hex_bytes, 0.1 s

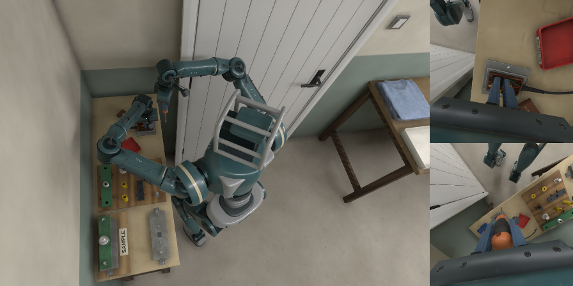R -61 1004 692, 0 100 -1, -18 -1 -98, 33. L -161 1268 733, 0 100 0, -98 0 -20, 8. Base. Camera 1307, 13 88 46, 99 -15 0

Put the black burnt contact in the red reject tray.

800800800800800800FFF80E80F767800800800FF2800800800
